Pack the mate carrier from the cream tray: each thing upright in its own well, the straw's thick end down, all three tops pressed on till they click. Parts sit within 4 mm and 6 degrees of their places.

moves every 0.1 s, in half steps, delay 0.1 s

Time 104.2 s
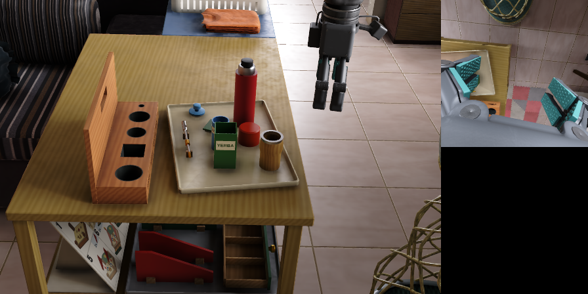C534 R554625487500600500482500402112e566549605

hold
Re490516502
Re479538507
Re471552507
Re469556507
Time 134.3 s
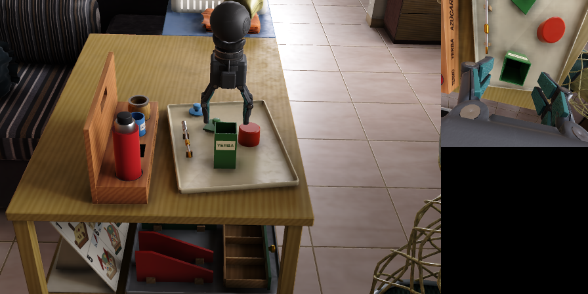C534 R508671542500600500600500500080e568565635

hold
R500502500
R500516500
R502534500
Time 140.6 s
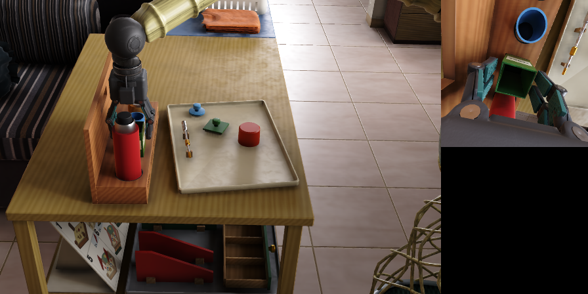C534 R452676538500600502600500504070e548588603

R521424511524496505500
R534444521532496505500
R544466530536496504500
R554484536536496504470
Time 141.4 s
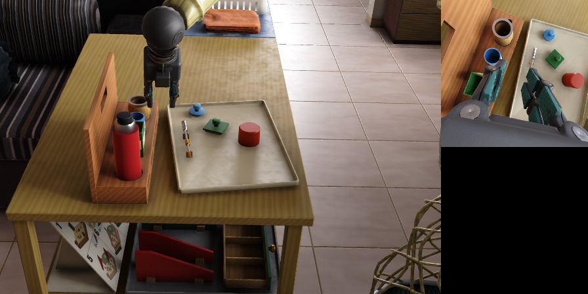C534 R472664551491588547599504512040e556563599

R548536530537496501500
R541546527536496504500
R534556521535496502500
R526560514535498502500
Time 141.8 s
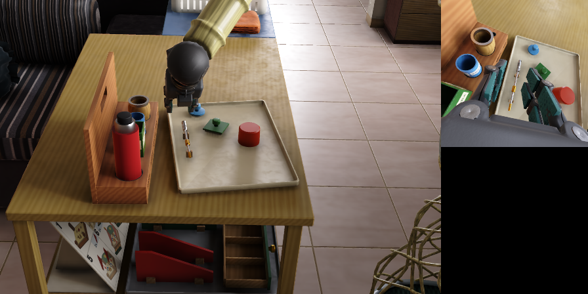C534 R481674557487571569599502516040e555562588

R516558508529498501500
R509552504523498501500
R505540503
R502530500506500501500
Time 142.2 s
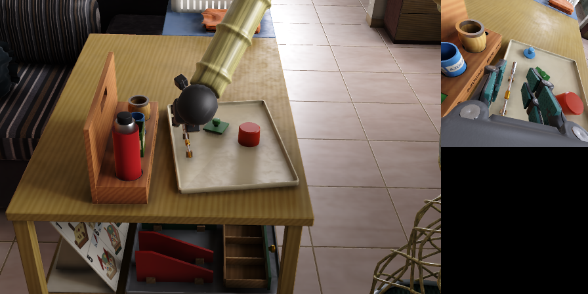C534 R484685559486559580598500518040e551569578

R502514500
hold
hold
hold
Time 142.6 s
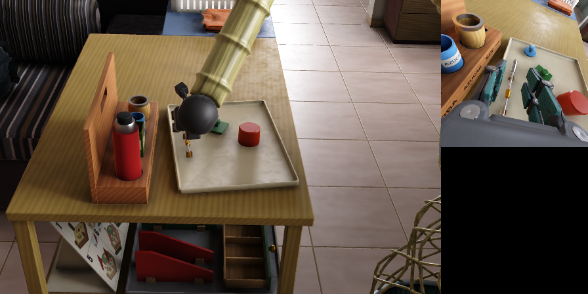C534 R484687559486557581598500517040e551571576

R500514500500498500485
R500528498
R501540498
R500544500
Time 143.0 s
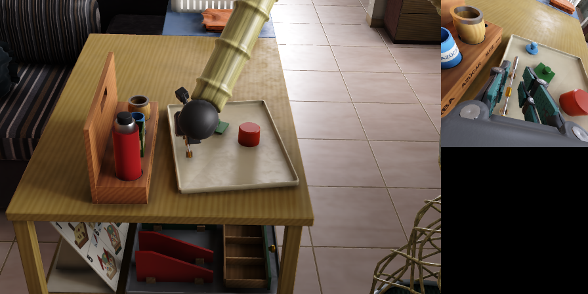C534 R484693558485557580598500518025e550575575

R500536500
R500522498
hold
R502502500
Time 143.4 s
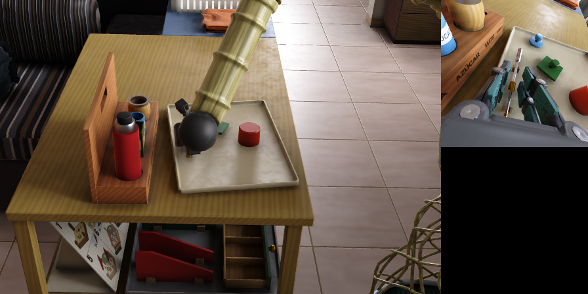C534 R484698558485557580598500518025e548579574

R500500500500500500475
hold
hold
hold
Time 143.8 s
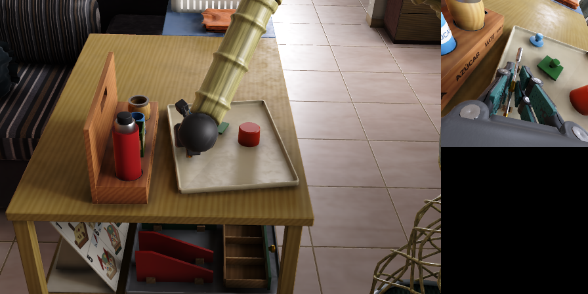C534 R484698558485557580598500518011e548579574

hold
hold
R502480500
R500458500498500499500
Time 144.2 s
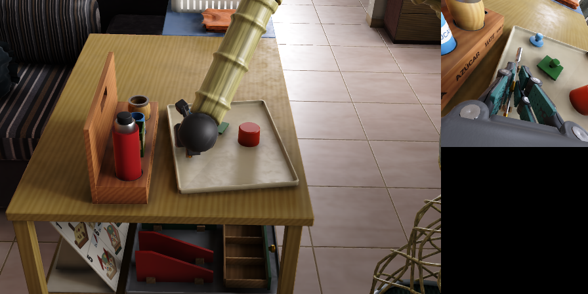C534 R484697558485557581598500518010e549578575

R499432502489500497500
R497418505478500495500
R496422507471500492500
R492434510467500491500
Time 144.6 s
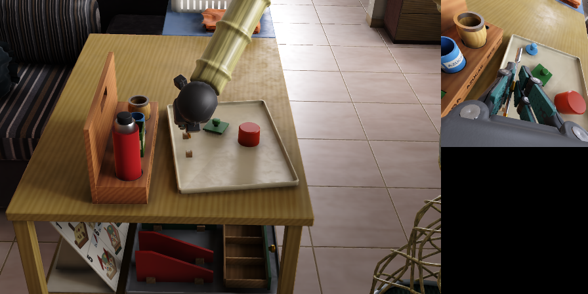C534 R483681559487569571598499519010e554565587

R488442511465500490500
R485444514463500490500
R482446521463500492500
R479448526463498492500
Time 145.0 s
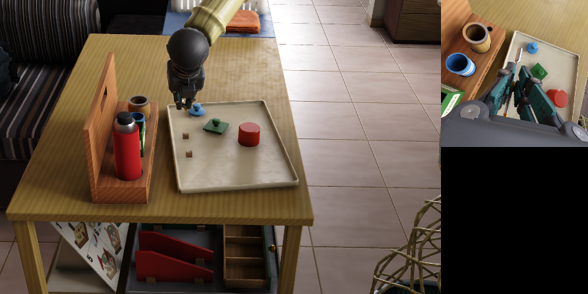C534 R480668562492586550598498520010e560560607

R474454529463498492500
R471458532465500492500
R468464537465500492500
R466470539465500492500
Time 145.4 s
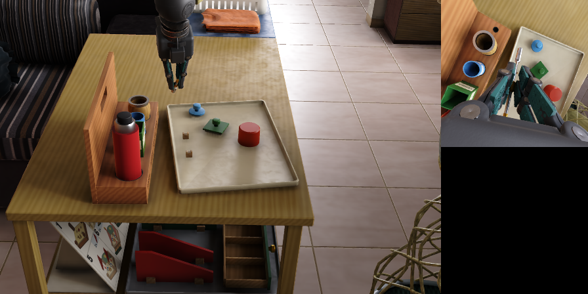C534 R474658569497597525598497521010e565563625

R465478541463498492500
R463482542463498492500
R461486544465500492500
R461490544465500492500
